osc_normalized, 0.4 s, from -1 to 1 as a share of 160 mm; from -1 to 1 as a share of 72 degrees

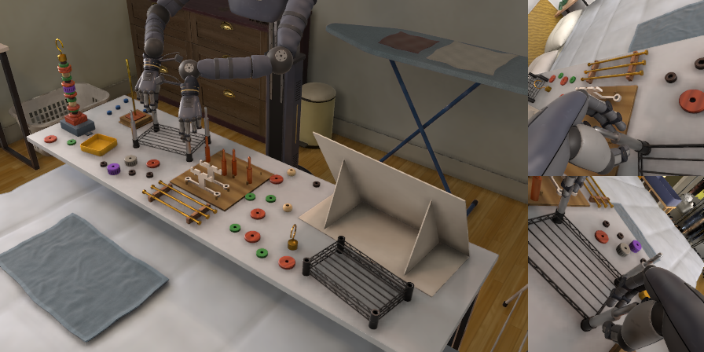R 552 -122 99, 0 0 -100, 89 46 0, 18, tips 15 30 124, 24 63 126, 7 64 125, -10 40 66, -22 39 60. L 625 128 99, 0 0 -100, -77 -64 0, 18, tips 15 -30 124, 24 -63 125, 6 -64 125, -10 -40 66, -21 -39 60. Base. Camera 1665 1278 982, -65 -51 -57, -62 79 0

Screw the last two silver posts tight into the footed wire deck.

[0.001, 0.004, -0.004, 0.001, 0.001, -0.256, 1.00, 0.016, 0.127, -0.050, -0.009, -0.068, -0.025, -0.006, -0.057, -0.028, 0.000, 0.003, -0.014, 0.005, 0.000, -0.013, -0.001, 0.003, -0.001, 0.001, 0.000, -0.270, 1.00, 0.011, -0.111, -0.041, -0.013, 0.055, -0.019, 0.000, 0.048, -0.022, 0.000, -0.004, -0.016, -0.001, -0.003, -0.013, 0.000, 0.000, 0.000]
